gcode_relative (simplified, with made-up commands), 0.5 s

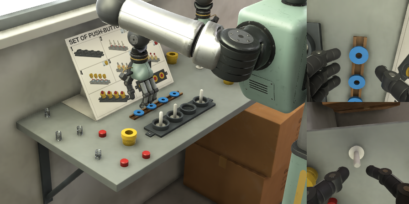R 620 -370 83, -3 1 -100, -100 0 3, 24, tips 0 -22 145, 23 100 132, 0 20 147, -23 102 129. L 526 100 69, -3 0 -100, 100 0 -3, 50, tips 0 34 145, 23 -33 146, 0 -33 147, -23 -33 146. Base. Camera -557 1239 942, 58 -65 -49, -73 -68 3

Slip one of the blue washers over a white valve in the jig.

T1 G91 G1 X0.2 Y-0.5 Z-26.2 A-0.1 B-0.3 C0.1 S10.6
T1 M100 (thumb) 0.0 6.9 0.0
T1 M100 (middle) 0.0 -7.9 0.1
T2 G91 G1 X0.2 Y-0.3 Z-0.1
